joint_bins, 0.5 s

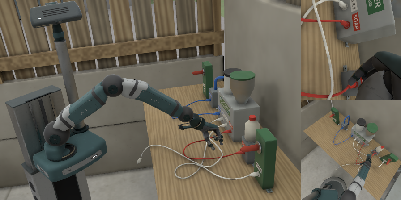R joints -53 50 78 6 -41, 511 574 922, 47 -4 -88, 10 99 1, 26, tips 15 18 124, 15 75 125, 6 44 74. Torso joints 624. Base. Camera 1270 -462 1780, -69 59 -42, 68 72 -11

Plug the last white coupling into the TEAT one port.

127 103 131 169 179 70 128 128 128 128 128 128 128 128 128 128 128 128 128
